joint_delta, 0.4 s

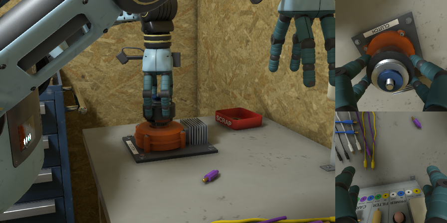R joints 132 -1 -128 43 -36 99 123, 545 -61 217, 0 0 -100, 0 100 0, 112, tips 19 -66 131, 19 66 131, -19 66 131, -19 -66 131. L joints 133 65 -112 129 -65 93 140, 351 222 95, 0 0 -100, 20 98 0, 59, tips 19 36 130, 19 -39 131, -19 -39 131, -19 36 131. Torso joints 560. Base. Camera 279 -624 313, 10 96 -26, 99 -11 -2

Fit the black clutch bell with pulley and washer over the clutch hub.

R500500500499500500500500 L492503495506489492501487t500498500i500503500m500504500r500497499 B500500500
